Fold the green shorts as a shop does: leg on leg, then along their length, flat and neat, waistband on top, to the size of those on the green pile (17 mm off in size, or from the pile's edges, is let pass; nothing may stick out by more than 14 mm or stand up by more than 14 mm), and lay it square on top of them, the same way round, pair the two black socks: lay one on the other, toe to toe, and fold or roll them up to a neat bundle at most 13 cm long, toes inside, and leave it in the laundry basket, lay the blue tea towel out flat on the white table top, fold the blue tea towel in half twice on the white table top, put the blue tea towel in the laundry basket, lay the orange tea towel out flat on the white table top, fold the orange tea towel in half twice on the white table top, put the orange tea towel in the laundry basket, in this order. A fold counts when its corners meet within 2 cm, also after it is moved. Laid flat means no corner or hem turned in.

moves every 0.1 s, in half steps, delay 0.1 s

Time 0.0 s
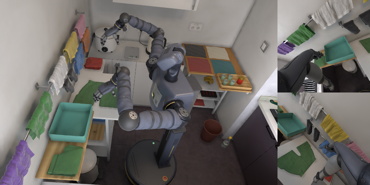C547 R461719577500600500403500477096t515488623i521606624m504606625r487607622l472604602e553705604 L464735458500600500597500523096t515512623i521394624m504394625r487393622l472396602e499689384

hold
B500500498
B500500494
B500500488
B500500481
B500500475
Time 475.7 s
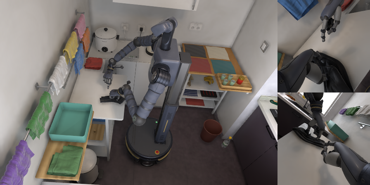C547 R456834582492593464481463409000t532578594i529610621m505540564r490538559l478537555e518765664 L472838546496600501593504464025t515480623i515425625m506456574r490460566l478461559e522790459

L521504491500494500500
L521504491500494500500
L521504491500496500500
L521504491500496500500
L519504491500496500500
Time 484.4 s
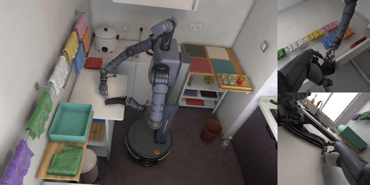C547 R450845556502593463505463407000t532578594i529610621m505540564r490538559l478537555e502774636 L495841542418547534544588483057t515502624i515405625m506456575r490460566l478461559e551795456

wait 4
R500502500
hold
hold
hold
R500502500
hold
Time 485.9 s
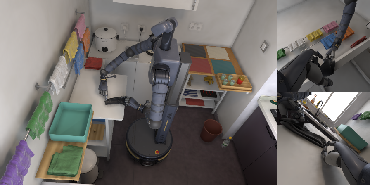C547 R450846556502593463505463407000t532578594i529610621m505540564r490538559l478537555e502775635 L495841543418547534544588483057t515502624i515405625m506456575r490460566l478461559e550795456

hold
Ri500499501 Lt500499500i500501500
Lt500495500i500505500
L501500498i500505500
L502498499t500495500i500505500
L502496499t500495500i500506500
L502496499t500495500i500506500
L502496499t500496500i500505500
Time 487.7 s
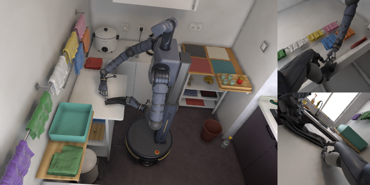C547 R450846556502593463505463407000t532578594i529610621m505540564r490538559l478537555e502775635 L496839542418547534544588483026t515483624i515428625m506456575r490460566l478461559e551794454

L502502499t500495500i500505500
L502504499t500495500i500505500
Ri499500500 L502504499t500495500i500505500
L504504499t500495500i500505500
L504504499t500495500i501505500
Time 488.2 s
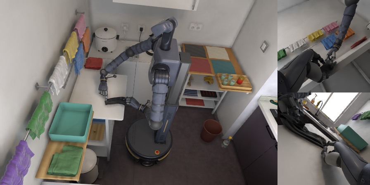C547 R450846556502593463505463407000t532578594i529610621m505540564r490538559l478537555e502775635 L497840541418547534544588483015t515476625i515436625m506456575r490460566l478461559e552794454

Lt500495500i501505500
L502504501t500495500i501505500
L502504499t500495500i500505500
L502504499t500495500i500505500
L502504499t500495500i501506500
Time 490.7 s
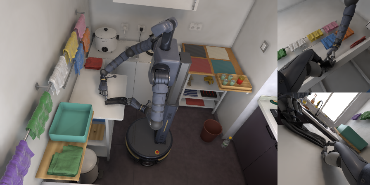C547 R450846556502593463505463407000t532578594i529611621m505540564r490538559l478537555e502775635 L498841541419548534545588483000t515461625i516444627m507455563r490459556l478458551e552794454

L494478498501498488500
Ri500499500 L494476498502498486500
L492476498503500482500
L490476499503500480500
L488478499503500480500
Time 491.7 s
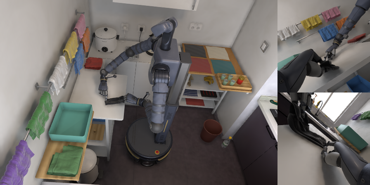C547 R450846556502593463505463407000t532578594i529610621m505540564r490538559l478537555e502775635 L494830540441572536573567487000t515461625i516444627m506455563r490457556l478458551e551788444

L486480498503500474500
L484482500503500474500
L482484499503500474500
L482484497503500474500
L482486497504500472500
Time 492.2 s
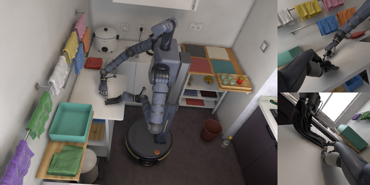C547 R450846556502593463505463407000t532578594i529610621m505540564r490538559l478537555e502775635 L490826540460583539587548488000t515461625i516444627m506455563r490457556l478458551e548785440

L482488499504500472500
L480490499503500474500
Ri500499501 L478492496503500474500
L478492496504500472500e453482491
L478492498504500472500e450480492
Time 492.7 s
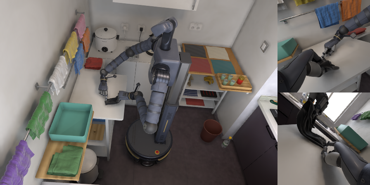C547 R450846556502593463505463407000t532578594i529610622m505540564r490538559l478537555e502775635 L486823539481589542596525490000t515461625i516444627m506455563r490457556l478458551e539782438

Ri500499500 L476492497503500474500
L474494495503500474500
L474496495504500472500
L476496497504500472500
L476496497503500474500
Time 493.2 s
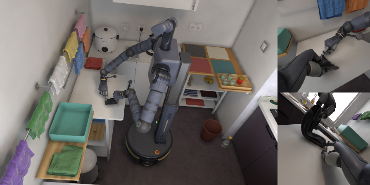C547 R450846556502593463505463407000t532578594i529610621m505540564r490538559l478537555e502775635 L480821539504589545600501490000t515461625i516444627m506455563r490457556l478458551e528777437

L474500495503500476500
L476502496504500478500
Ri499499500 L478502496503500480500
L478502498503500480500
L476504497503500482500
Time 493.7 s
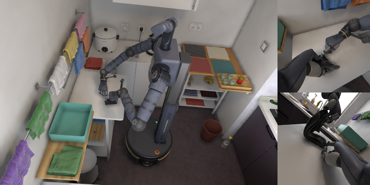C547 R450846556502593463505463407000t532578594i529610621m505540564r490538559l478537555e502775635 L474821538522585548598481490000t515461625i516444627m506455563r490457556l478458551e519772437

L476506497501500482500
L476506497501500482500
L478508496503500482500e474486505
L478508496502500484500
Ri501500500 L482506497502500486500
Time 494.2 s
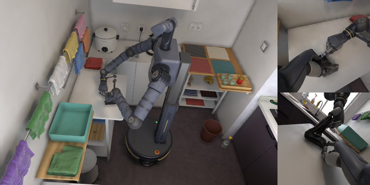C547 R450846556502593463505463407000t532578594i528610621m505540564r490538559l478537555e502775635 L469823537536579550593465490000t515461625i516445627m506455563r490457556l478458551e513770438

L488504499501500490500
L492504498
L496500499501500498500
L500500500
hold
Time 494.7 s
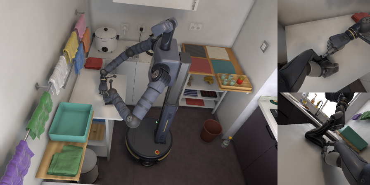C547 R450846556502593463505463407000t532578594i529610621m505540564r490538559l478537555e502775635 L466824537541576550590459489000t515461625i516445627m506455563r490457556l478458551e510769440

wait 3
L498502499
Ri499500501 L494504498501500498500
L490506497501500496500
L487506496502500494500
Ri500499500 L487508496500500492500
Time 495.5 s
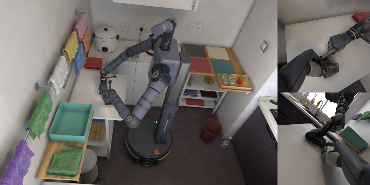C547 R450846556502593463505463407000t532578594i528610622m505540564r490538559l478537555e502775635 L465825536542575551590457489000t515461625i516445627m506455563r490457556l478458551e509769440

L487510496500500492500
Ri500499500 L485510496500500494500
L485508496502500494500
L488506497501500496500
L494504498501500496500
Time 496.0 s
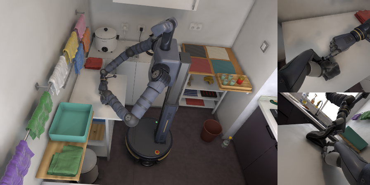C547 R450846556502593463505463407000t532578594i528610621m505540564r490538559l478537555e502775635 L461827535547572551587452488000t515461625i516445627m506455563r490457556l478458551e507769442

L496502499
Ri501499500
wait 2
Ri500499500
hold
R499498502
R499492504 L500502500
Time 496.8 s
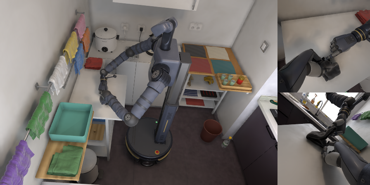C547 R450846556502593463505463407000t532578594i529609621m505540564r490538559l478537555e502775635 L461827535548571552586451488000t515461625i516445627m506455563r490457556l478458551e507769442

R498486508 L498504499499500498500
R497484510i500501500 L498504499
R497482512 L496504499501500496500
R498484514 L498506499501500496500
R498486516 L496504499
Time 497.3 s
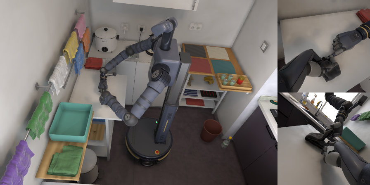C547 R449842559502593463505463407000t532578594i529610621m505540564r490538559l478537555e502773638 L460828535549570552585449488000t515461625i516445627m506455563r490457556l478458551e506769443

R498486516 L496504499499500498500
R499486520 L496506499499500496500
R498486522 L498506499501500496500
R498486522 L498504501
R498488522 L496506499501500498500
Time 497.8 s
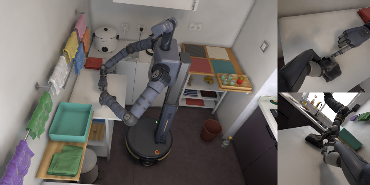C547 R449839564502593463505463407000t532578594i529610621m505540564r490538559l478537555e502771642 L459830534551569552584447488000t515461625i516445627m506455563r490457556l478458551e505769444

R500492523 L496506499501500496500
R501492525 L498506499501500496500
R501494527 L496506499
R501496527499500502500 L498506499499500498500
R502498523 L498504499
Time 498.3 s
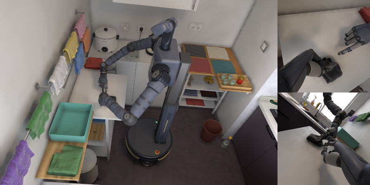C547 R448837570502593463505463407000t532578594i529610621m505540564r490538559l478537555e504769647 L458831534553567552582445488000t515461625i516445627m506455563r490457556l478458551e505770445

R501498519 L498502499501500498500
R499498510 L498502499501500498500
hold
hold
R500500500
hold
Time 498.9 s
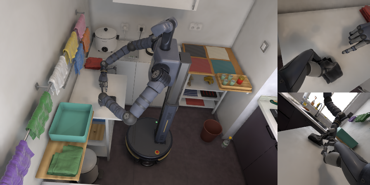C547 R448836574501593462505462407000t532578594i529610621m505540564r490538559l478537555e505768649 L458832534554566552582443488000t515461625i516445627m506455563r490457556l478458551e504770446

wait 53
L498498501499500504500t504470486r499500500
L496496501500500508500t503481492i504521491m500501502r499501502l500501501
L494494500499500512500t501504498i500494500m500501506r500502506l500501502
L494496500498500516500t500519499i499483499m500501510l501502507
L493496502497500518500t500523499i499475499l501501504
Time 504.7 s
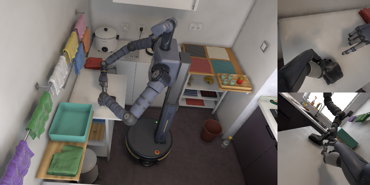C547 R448836574502593462505462407000t532578594i529610621m505540564r490538559l478537555e505768649 L457831534549570551585449488000t515464624i516443626m507456567r490459560l478459553e505770445

L494496500495498519500i499480498m500500505r500502504
L496496501493498519500t500508500i500492499l500500502
L497498503491498518500t500501500r500500502
L499500504489498518500r500499501
L499500504487496517500r500499501l500500501
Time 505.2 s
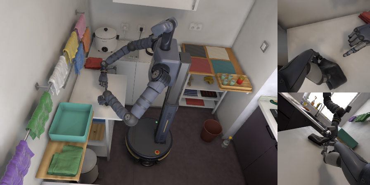C547 R448836574502593462505462407000t532578594i529610621m505540564r490538559l478537555e505768649 L455831535536581547593464492030t515484624i515422625m507456574r490460565l478460558e506771444

L499500504488496515500
L499500504488498515500r500500501
L499502502487498517500l500501501
L499502502489498518500
L499502504489498516500e500506508
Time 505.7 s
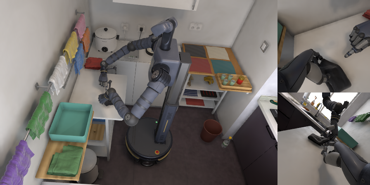C547 R448836574502593462505462407000t532578594i529610621m505540564r490538559l478537555e505768649 L454832535521590537597478498030t515484624i515422625m507456574r490460566l478461559e507773446

L499504504488498515500l501500500
L499506504487496517500
L499510504487498517500
L499512504488498515500
L498512501488498513500
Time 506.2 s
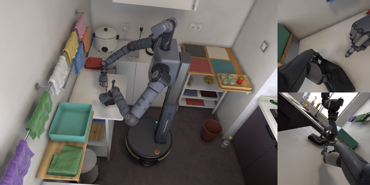C547 R448836574502593462505462407000t532578594i529610621m505540564r490538559l478537555e505768649 L453833536507596527600493502030t515484624i515422625m507456574r490460566l479461559e508776449

L498510501491498510500
L499508502493498509500
hold
hold
hold
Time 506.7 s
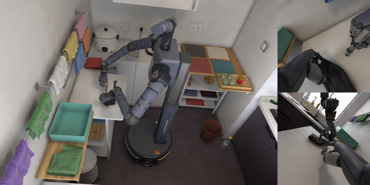C547 R448836574501593462505462407000t532578594i529610621m505540564r490538559l478537555e505768649 L452836536499598521600500504030t515484624i515422625m507456574r490460566l479461559e509779452

hold
L498500499500498500500t500508500i499492500
L497500497499494502500t500514500i499487500
L495502496499490502500i500488500
L495502496499488502500
L495502496499486502500
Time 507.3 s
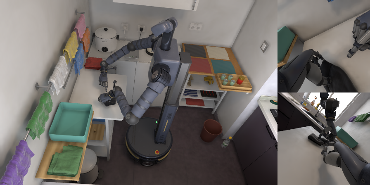C547 R448836574501593462505462407000t532578594i529610621m505540564r490538559l478537555e505768649 L451836535497598521600501509048t515496624i515410625m507456574r490460566l479461559e509779453

L495502495499486502500
L493502494499486502500
L493502494499486502500
L495502496499488502500
L497500497499492502500
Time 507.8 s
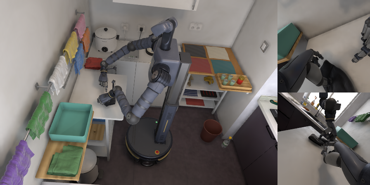C547 R448836574501593462505462407000t532578594i529610621m505540564r490538559l478537555e505768649 L449836534493598520598503522051t515498624i515409625m507456574r490460566l479461559e510782455

hold
L500500500t501499501
hold
hold
Lt500499500
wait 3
L500494500
L501488498498502499500e491492495
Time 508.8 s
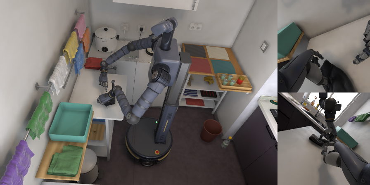C547 R448836574501593462505462407000t532578594i529610621m505540564r490538559l478537555e505768649 L449836533492598519597503524050t515498625i515409625m507456574r490460566l479461559e510783456

L501480498e489488495
L501476498496504499500
L502472499496504499500
L502470499498506499500
L502468499498506499500
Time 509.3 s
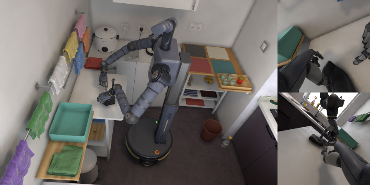C547 R448836574502593462505462407000t532578594i529610621m505540564r490538559l478537555e505768649 L449831533493598517598503521050t515497625i515409625m507456574r490460566l479461559e508780455

L502468499496504499500
L502470499496504499500
L502470499496504499500
L501470498498504501500
L502472499498504499500
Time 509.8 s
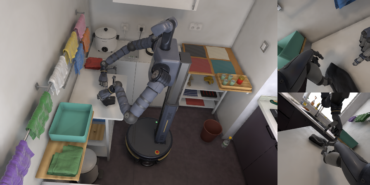C547 R448836574502593462505462407000t532578594i529610621m505540564r490538559l478537555e505768649 L450823533494599515598503517050t515497625i515409625m507456574r490460566l479461559e506778453

L502478499498504499500
L501484498e488488497
L500492500498502499500e490492497
hold
hold
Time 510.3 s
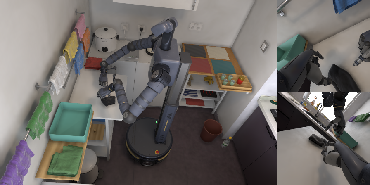C547 R448836574502593462505462407000t532578594i529610621m505540564r490538559l478537555e505768649 L450818532494599513599504514050t515497625i515409625m507456574r490460566l479461559e504775452

hold
L495502503499500496500t500493500i500510501
L488506505498498491500t500489500i500513501
L483508508498498485500t500489500i500511500
L478510511497498481500t500498500i500502500
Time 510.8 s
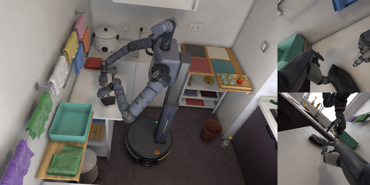C547 R448836574501593463505462407000t532578594i529610621m505540564r490538559l478537555e505768649 L449819533499599512599499515037t515490625i515419626m507456574r490460566l479461559e503775454

L478514511496498478500t500488498i501512498m500500498r500499498l500500498
L478514511496498476500t500502500i500501500m500500501r499500500l500500501
L481516509496498476500t500492499i500510499m500500499r500500499l500500499
L483516508494498476500t500503500i500495500m500500501r500500501l500500501
L488518507494500476500t500501500i500496500
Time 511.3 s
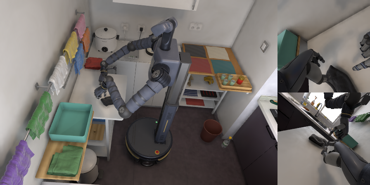C547 R448836574501593463505462407000t532578594i529610621m505540564r490538559l478537555e505768649 L444822535520598509596479517025t515482624i515428625m507456573r490460565l479461559e496774462

L490518508496500476500
L495520505500498479500
L498524501501496480500
L498528499503496480500
L498530501505498483500
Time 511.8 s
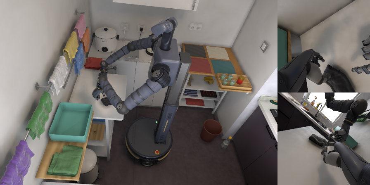C547 R448836574501593462505462407000t532578594i529610621m505540564r490538559l478537555e505768649 L443828536540591508589459519030t515485624i515422625m507456574r490460566l479461560e492774469

L498528501505498483500
L499526502503498482500
L501518502502498484500e491494516
L503510503504498487500
L510502503502498492500
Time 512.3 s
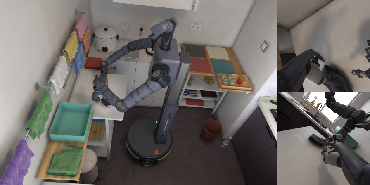C547 R448836574501593463505462407000t532578594i529610621m505540564r490538559l478537555e505768649 L443834537554583512581445519030t515485624i515422625m507456574r490460566l479461560e491774474

L517502505
L524500504
L528500506
L526498505
L524498503
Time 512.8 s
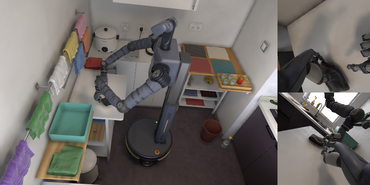C547 R448836574502593462505462407000t532578594i529610621m505540564r490538559l478537555e505768649 L449834539556582513580443519030t515485624i515422625m507456574r490460566l479461560e492775474

L520492501
L518488501
L513488499
L508492500
L504494499
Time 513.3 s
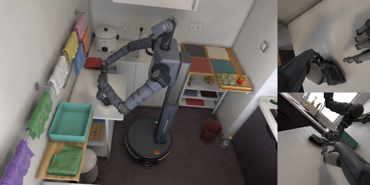C547 R448836574502593462505462407000t532578594i529610621m505540564r490538559l478537555e505768649 L453832539555582513580443519030t515485624i515422625m507456574r490460566l479461560e494776471

hold
hold
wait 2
L500502500t500495500i500505500
L498502499
L496502499t500495500
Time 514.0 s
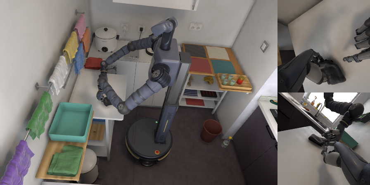C547 R448836574501593462505462407000t532578594i529610621m505540564r490538559l478537555e505768649 L454832539556582513580443519027t515482624i515425625m507456574r490460566l479461560e494776471

L496502499t500496500i500504500
L496502499t500496500i500504500
L496502499t500496500i500504500
L496502499t500496500i500504500
L496504499t500496500i500504500
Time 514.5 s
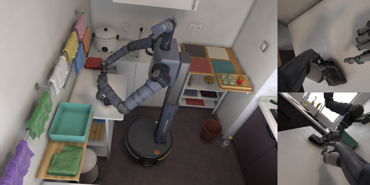C547 R448836574501593462505462407000t532578594i529610621m505540564r490538559l478537555e505768649 L452832539556582513580443519018t515476624i515431625m507456574r490460566l479461560e494776471

L496504499t500496500i500504500
L496502499t500496500i500504500
L496502499t500496500i500504500
L496502499t500496500i500504500
L496502499t499496500i500505500
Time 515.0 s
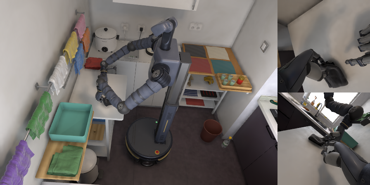C547 R448836574501593462505462407000t532578594i529610621m505540564r490538559l478537555e505768649 L451833538556582513580443519009t516470624i516437625m507456574r490460566l479461560e494776472

L494502500t499496500i500505500
L494502498500502500500t500496500i501505500
L496502499t500496500i501505500
Lt500495500i500505500
Lt500495500i500505500
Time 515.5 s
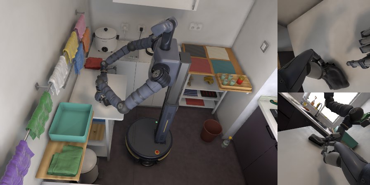C547 R448836574502593462505462407000t532578594i529610621m505540564r490538559l478537555e505768649 L450834538556582513580443518000t515464625i516444626m507456574r490460566l479461560e493776472

Lt500495500i501506500
Lt500494499i501507498
Lt500492499i501508498
Lt500490497i501508497
Lt502479493i503518493m500500498r500500498l500500498
Lt503469487i505528487m500500497r500500497l501500497
